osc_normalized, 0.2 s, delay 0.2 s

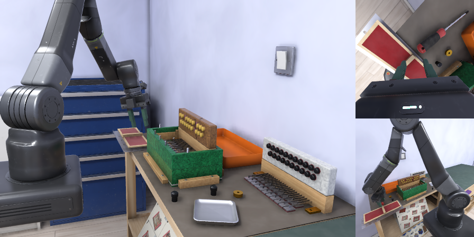R 418 337 67, 18 -8 -98, 77 -61 19, 46. Base. Camera 161 -893 387, 32 92 -23, 95 -32 1

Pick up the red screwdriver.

[0.068, -0.003, 0.017, -0.144, -0.055, 0.502, 0.17, 0.000, 0.000, 0.000]
